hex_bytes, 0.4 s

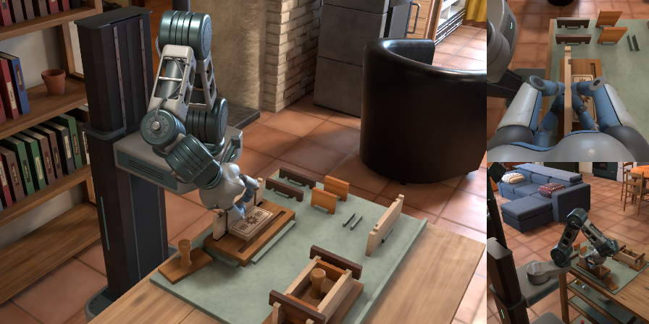R 6 708 1005, 37 75 54, 28 47 -84, 15, tips 0 -17 155, 17 0 155, 0 17 155, -17 0 155. Base. Camera 803, 1 51 86, 100 -2 0

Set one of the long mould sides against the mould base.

7EB8278447CE80D7FFFFF80D7FF8038008007F38068007F38008007F3800800800
